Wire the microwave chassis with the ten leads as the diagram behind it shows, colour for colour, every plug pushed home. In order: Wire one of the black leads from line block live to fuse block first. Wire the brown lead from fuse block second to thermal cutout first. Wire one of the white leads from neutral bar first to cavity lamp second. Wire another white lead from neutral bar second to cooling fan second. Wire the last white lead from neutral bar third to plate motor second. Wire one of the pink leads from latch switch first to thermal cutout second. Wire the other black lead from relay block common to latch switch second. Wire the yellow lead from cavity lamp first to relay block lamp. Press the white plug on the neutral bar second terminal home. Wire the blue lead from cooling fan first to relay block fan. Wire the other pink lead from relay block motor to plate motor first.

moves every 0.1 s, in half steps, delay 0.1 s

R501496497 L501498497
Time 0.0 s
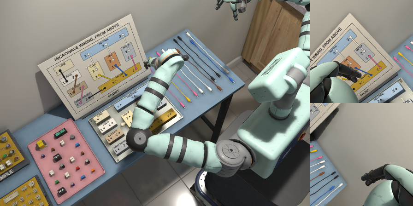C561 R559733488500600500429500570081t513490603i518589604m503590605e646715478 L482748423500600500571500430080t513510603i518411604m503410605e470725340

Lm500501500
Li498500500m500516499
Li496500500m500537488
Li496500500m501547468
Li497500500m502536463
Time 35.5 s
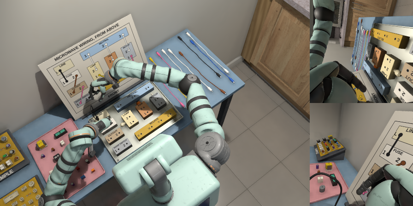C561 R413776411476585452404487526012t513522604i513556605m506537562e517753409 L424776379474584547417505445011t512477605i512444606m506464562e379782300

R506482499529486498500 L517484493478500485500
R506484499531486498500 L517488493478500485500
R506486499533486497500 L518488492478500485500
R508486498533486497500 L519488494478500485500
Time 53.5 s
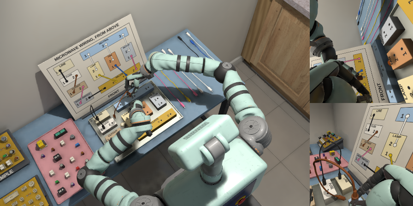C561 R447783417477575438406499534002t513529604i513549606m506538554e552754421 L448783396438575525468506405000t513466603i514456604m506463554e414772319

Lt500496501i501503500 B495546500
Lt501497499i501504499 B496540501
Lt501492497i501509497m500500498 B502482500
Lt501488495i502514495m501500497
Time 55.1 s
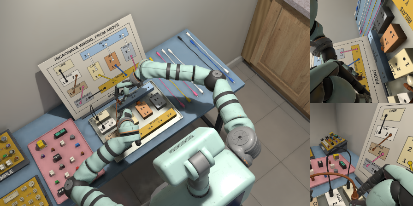C561 R438783409476574438406499534002t513529604i513549606m506538554e542754413 L439783388438574525468505405000t511465605i514459605m505463553e404772310

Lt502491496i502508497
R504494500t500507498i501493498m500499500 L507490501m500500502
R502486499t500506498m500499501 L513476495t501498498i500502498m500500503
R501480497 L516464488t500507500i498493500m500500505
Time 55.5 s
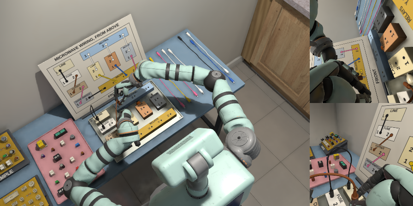C561 R438782409476574438406499534002t513529604i513549606m506538554e542754413 L439782388438574525468505405000t512464604i517458606m505463554e404772310

R500478496 L518460487t500511500i497488500m500500505
R500478496i501494498m500500501 L518462487498502497500m500500505
R501480497 L515466487494504494500m500500504
R502482499 L512472484492506491500t500505500i499496500
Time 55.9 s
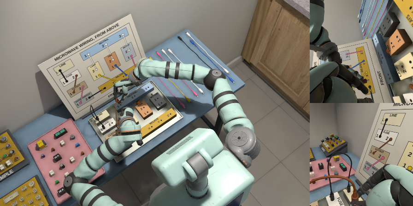C561 R438778409477575438406499534001t512529604i513549606m506537555e542751413 L442775386439575525468505406005t512473604i514448605m505463560e405768314

R502482499 L509476479489508485500i499496500
R501484497t500505498m500500501 L505482476486510483500i499497500
R500486496 L501486474482514480500
R501488497 L500488472480516477500
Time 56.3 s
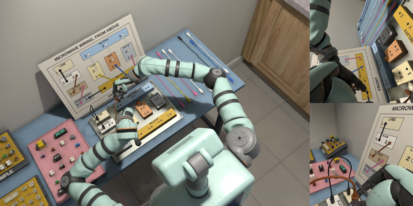C561 R438775409476575438406499534001t512529604i513549606m506537555e542750413 L445770382448583522462501407011t512477604i513443605m505463563e403764314

R502488499 L499490473481516474500
R502488499 L499492473481516474500t501500501
R502488496 L499494473479516475500
R502488496 L499494473479516475500e492504482
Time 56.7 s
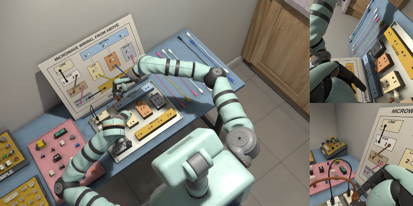C561 R438773409477575438406499534002t512529604i513549606m506537556e542749413 L445769376467593514450496413012t512478604i513443605m505463563e399762308

R501488497 L499492473479516475500e493506483
R501488497 L499494473479514475500e494504485
R502488499 L499494473478514473500
R502488499 L499494473478516473500
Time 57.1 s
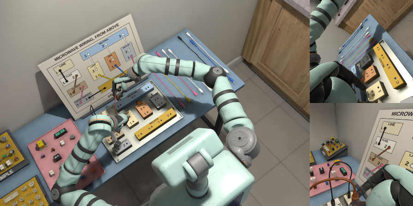C561 R438771409476575438406499534002t512529604i513549606m506537556e542747413 L445768370487599501439493421012t513478605i513443605m505463563e397762304

R502488496 L499494473481516474500
R502488496 L499496473479516475500
R502488499t502506499 L500496472479516475500
R502486499503500501500 L500496475480516477500
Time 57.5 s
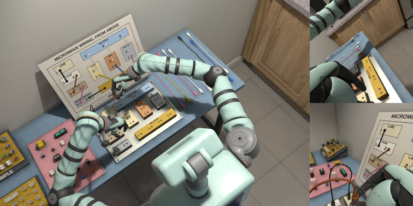C561 R438769409477575438406499534002t512529604i513549606m506537556e542746413 L445768364506599486428494430012t513478605i513443605m505463563e396762301

R502486496505498502500 L500496479483514478500
R503486494510496501500 L501496481485512481500
R503484494514496501500 L500496484488510486500e501506502
R505482493520496503500 L502496487492506491500
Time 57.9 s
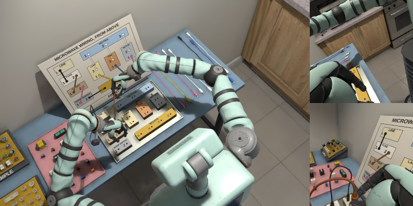C561 R438767409477577441405497532002t513529604i513549606m506537556e542745414 L445767359520594471421498439012t513478605i513443605m505463563e395762299

R506480490525494504500 L502496492494504494500
R506480490530492504500 L502496495496502498500
R507480487532490505500
R507478487534490504500
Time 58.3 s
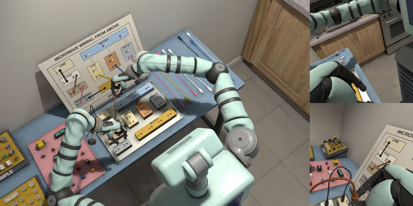C561 R439764408477586455404489527002t513529604i513549606m506537556e544741414 L445767357524591466419500442012t513478605i513443605m505463563e395762299

R507480489534490504500 L502498499500500500500
R507482487535490505500
R507482487535490505500e506476499
R507480487535492505500
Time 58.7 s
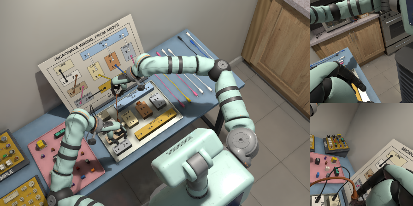C561 R440760406477595478403480515002t513529604i513549606m506537556e545736414 L445767357524591466419500442012t513478605i513443605m505463563e395762299

R507480487534492504500
R508482486534490504500
R507482487535490505500
R507482489535490505500
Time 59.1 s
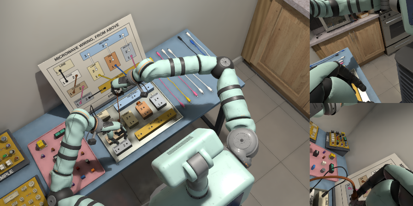C561 R441757404474597502403474502002t513529604i513549606m506537556e547731414 L445767357524591466419500442012t513478605i513443605m505463563e395762299

R507482489534490504500
R508482486534492504500
R508484486533492506500
R507484487535490505500
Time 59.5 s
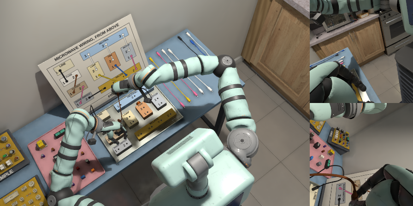C561 R442753403470592526405472488002t513529604i513549606m506537556e548728414 L445767357524591466419500442012t513478605i513443605m505463563e395762299

R507484489534490504500
R507484489534490504500t500506498
R507484489535490505500
R507484489535492505500
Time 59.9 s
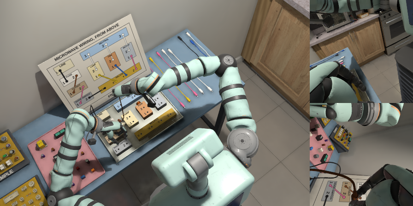C561 R443750401464581547407474473001t513529604i513549606m506537556e549727413 L445767357524591466419500442012t513478605i513443605m505463563e395762299

R507484489535492505500
R507484489535490505500
R507486489534490504500
R507486489534492504500
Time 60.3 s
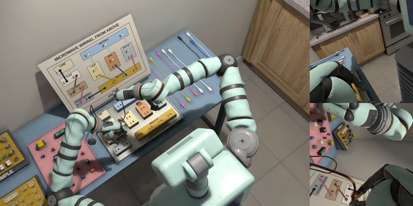C561 R444746400457563564411479460001t513529604i513549606m506537556e549727413 L445767357524591466419500442012t513478605i513443605m505463563e395762299

R508486491535492505500
R508486491535490505500
R508486491534490504500
R508486491535490505500
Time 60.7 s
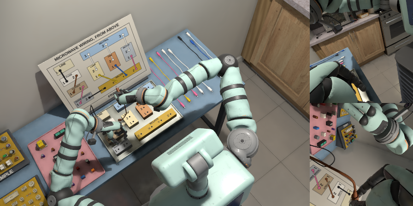C561 R445743398450543575414489450001t513529604i513549606m506537556e550727414 L445767357524591466419500442012t513478605i513443605m505463563e395762299

R508486491535490505500
R507488492528492505500
R504492495515496503500
R501496497
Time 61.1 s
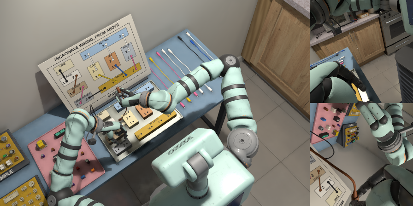C561 R446740397443521580418499442001t513529604i513549606m506537556e552728414 L445767357524591466419500442012t513478605i513443605m505463563e395762299

hold
hold
R503496498 L501496497
R502488496e499498498 L502488496e498482497
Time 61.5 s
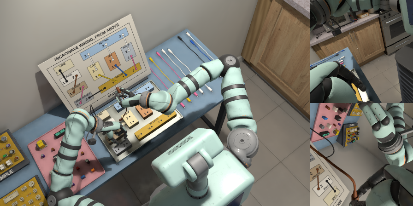C561 R446740397443519580419500442001t513529604i513549606m506537556e552729414 L445767357524591466419500442012t513478605i513443605m505463563e395762299

R502476496e500494496 L503476498e495458491
R504466495e502488495 L502466496e498442488
R504456495e502482492 L502458496e502436487
R502448496e504474491 L502450496e504432491
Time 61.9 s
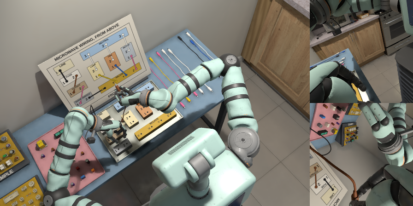C561 R446735396443520580419500442001t513529604i513549606m506537556e552727413 L445762357524591466419500442012t513478605i513443605m505463563e394754297

R502448499e504470491 L502448496e505432493
R502452499e504468491 L502452499e506440494
R502456499e502468492 L501456502e507446496
R502460499e502472492 L502458499e507450496
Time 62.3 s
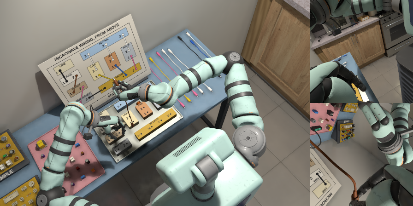C561 R446724396443520580419500442001t513529604i513549606m506537556e553719411 L446751356524591466418500442012t513478605i513443605m505463563e395739295

R502458499e502470492 L502456499e507450496
R502456499e502466492 L502458499e507450496
R502456499e502466492 L503458498e507452496
R502454499e501464493 L502454499e505450497
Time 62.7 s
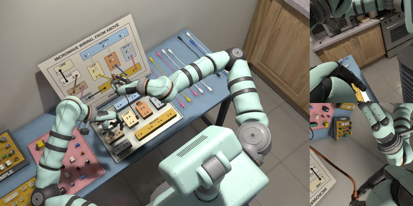C561 R446715396443519580419500442001t513529604i513549606m506537556e554712409 L445742357524591466419500442012t513478605i513443605m505463563e396727294

R502462499e502470495 L502460499e506456499
R502460499e502470495 L501460497e506456499
R502454499e502464495 L500454500e505450497
R502458499e500468496 L502458499e504452500
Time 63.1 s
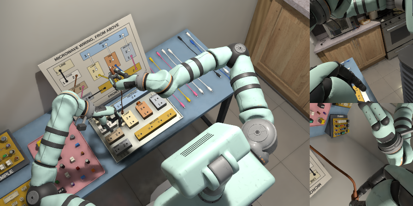C561 R446706396443519580419500442001t513529604i513549606m506537556e554704408 L445733356524591466418500442012t513478605i513443605m505463563e397717293

R501462497e500472496 L502462499e504460500
R501462497e498470497 L502460499e504458500
R502458499e500468496 L502458499e503454498
R503460501e501472497 L501460497e503456498
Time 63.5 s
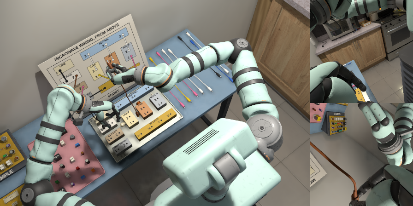C561 R446697396443519580419500442001t513529604i513549606m506537556e554697407 L445724357524591466418500442012t513478605i513443605m505463563e398706293

R502466499e499476498 L502466499e503458498
R503476498e496486498 L502476499e502468499
R502486499e497498499 L502486499e501484497
Re497506499
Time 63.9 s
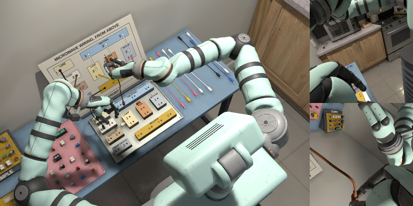C561 R446690397443519580419500442001t513529604i513549606m506537556e555691407 L445717357524591466418500442012t513478605i513443605m505463563e399697292

hold
hold
hold
hold
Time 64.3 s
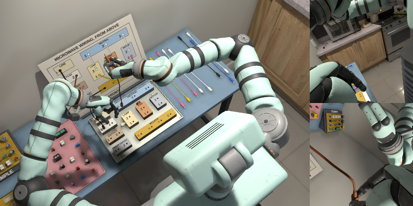C561 R446690397443520580419500442001t513529604i513549606m506537556e554692406 L445717357524591466419500442012t513478605i513443605m505463563e399697292

B500498500
B499493500
B497485500
B496476500
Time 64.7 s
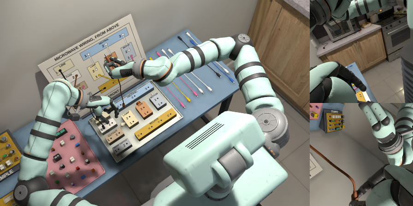C561 R446690397443520580419501442001t513529604i513549606m506537556e556692407 L446717357524591466419500442012t513478605i513443605m505463563e400697293

B495467500
B493460500
B492454500
B491448500
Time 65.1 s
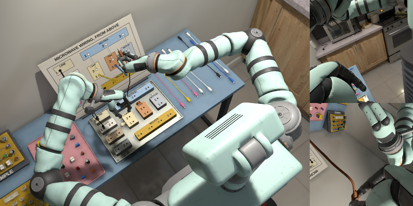C561 R459690403443520580419501442001t513529604i513549606m506537556e569692413 L459717363524591466419500442012t513478605i513443605m505463563e413697299

B490443500
B490438500
B490436500
B489434500
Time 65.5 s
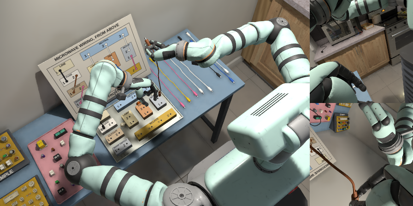C561 R482690414443520580419501442001t513529604i513549606m506537556e591692424 L481717374524591466419500442012t513478605i513443605m505463563e435697310

R507496501 B488432500
B488432500
B489434500
B489435500
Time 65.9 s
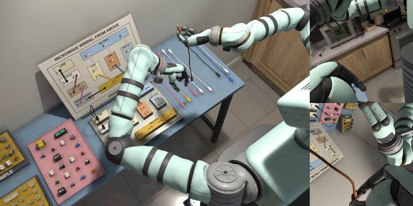C561 R510690428443520580419500442001t513529604i513549606m506537556e618692437 L510717388524591466419500442012t513478605i513443605m505463563e463697323

L498498497 B490439500
B491443500
B491448500
B492454500
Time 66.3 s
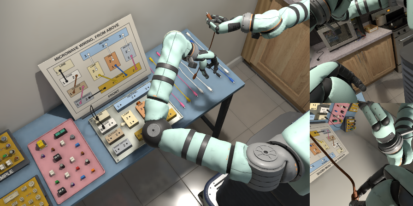C561 R536690440443519580419500442001t513529604i513549606m506537556e644692450 L535717400524591466419500442012t513478605i513443605m505463563e488697335

B493461500
B494468500
B496476500
B498484500
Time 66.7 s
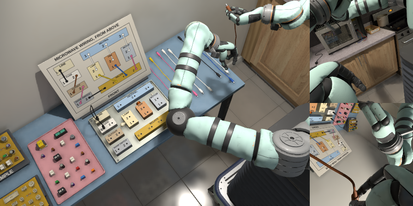C561 R553690448443519580419500442001t513529604i513549606m506537556e660692457 L552717408524591466419499442012t513478605i513443605m505463563e504697342

B499492500
hold
hold
hold
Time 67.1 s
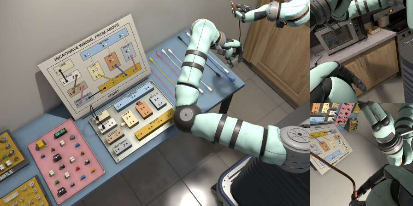C561 R556690450443520580419500442001t513529604i513549606m506537556e664692459 L555717410524591466419500442012t513478605i513443605m505463563e508697345

hold
hold
hold
hold
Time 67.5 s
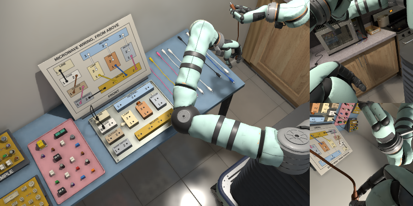C561 R555690449443520580419500442001t513529604i513549606m506537556e664692459 L555717409524591466419500442012t513478605i513443605m505463563e508697345

hold
hold
hold
R502500496 L501500497
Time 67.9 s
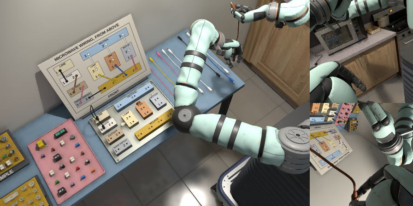C561 R556690450443520580419500442001t513529604i513549606m506537556e664692459 L555717410524591466419500442012t513478605i513443605m505463563e508697345

R503508498e498518501 L503508498e501510502
R503520498e496532500 L503520498e499520503
R503530501e496544500 L502530499e499532503
R500538500e497550502 L502536499e499538503
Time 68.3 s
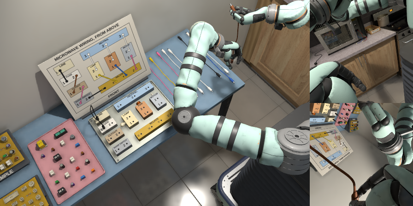C561 R556693449443520580419500442001t513529604i513549606m506537556e664695459 L555720409524591466419500442012t513478605i513443605m505463563e508699344

R500546500e497556502 L502546499e498542501
R501542497e497554502 L502544499e498544504
R502534496e495544503 L502534499e498538504
R503534498e498542504 L502532499500500500500e498538504
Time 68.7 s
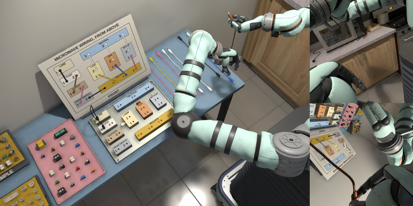C561 R555703450443520580419500442001t513529604i513549606m506537556e663707460 L555730410524591466419500442012t513478605i513443605m505463563e507708345

R503532498e496542505 L502532496e498538504
R502534499e496544505 L502534496e495538503
R502538499e494548506 L502538499e496542505
R502540499e494548506 L502540499e494544506
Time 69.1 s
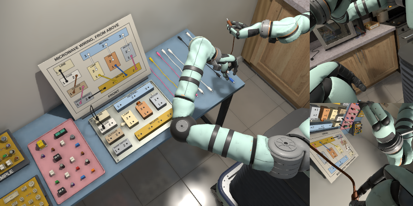C561 R556712450443520580419500442001t513529604i513549606m506537556e662717461 L555739410524591466419500442012t513478605i513443605m505463563e506717345

R502542499e494550506 L502542499e494546506
R502538499e492550507 L502538499e494544506
R502538499e492550507 L502538499e494544506
R502538496e492548507 L502540499e494544506
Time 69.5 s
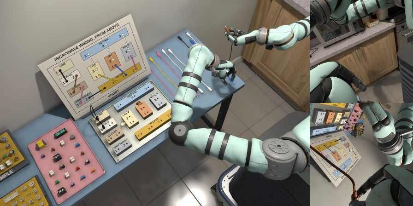C561 R555722450443520580419500442001t513529604i513549606m506537556e661728462 L555748410524591466419500442012t513478605i513443605m505463563e505727345

R502536496e492546507 L501538497e493542504
R502534499e492544507 L501534497e491538505
R502536499e492548509 L503536498e492540507
R503538498e492552509 L503540498e492546507
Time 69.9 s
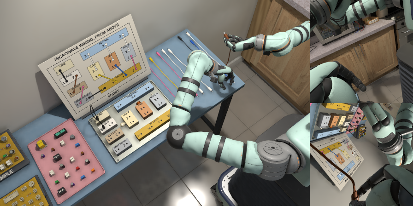C561 R555731450443520580419500442001t513529604i513549606m506537556e660739464 L554757410524591466419500442012t513478605i513443605m505463563e503736346

R503536498500500500500e490548510 L502536499e492544507
R501530497e487544510 L502530499e491538508
R502522496e485540511 L502522496e491532508
R504510495e491526508 L504510495e493520504
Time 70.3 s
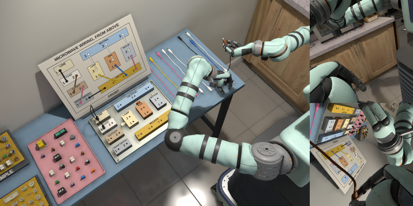C561 R555739450443520580419500442001t513529604i513549606m506537556e658749466 L555766410524591466419500442012t513478605i513443605m505463563e501745347

hold
R502496496
hold
hold
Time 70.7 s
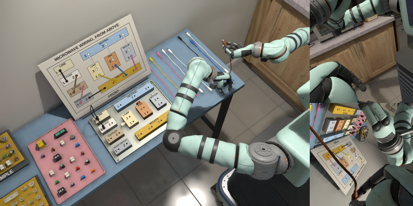C561 R556740449443520580419500442001t513529604i513549606m506537556e656752467 L555767410524591466419500442012t513478605i513443605m505463563e500747347

hold
R485508518t499507498i501493498 L500500500
R470516533i501492498m500500499
R465518536499500498500t500508497
